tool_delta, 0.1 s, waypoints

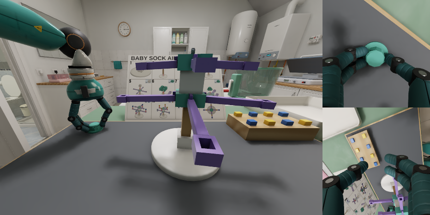R 384 -103 233, 1 100 0, -29 0 -96, 27, tips 0 -23 145, 12 22 147, -12 22 146. L -222 177 318, 1 100 0, 87 -1 50, 28, tips 0 22 145, 12 -22 146, -12 -24 146. Base. Head 0 20. Camera 209, 0 34 94, 100 0 0

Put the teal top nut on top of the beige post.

R500500500500500501499t500500500i500499500m500500500 L500500500500500500481t500483493i500513496m500513496 B500500500 E501500
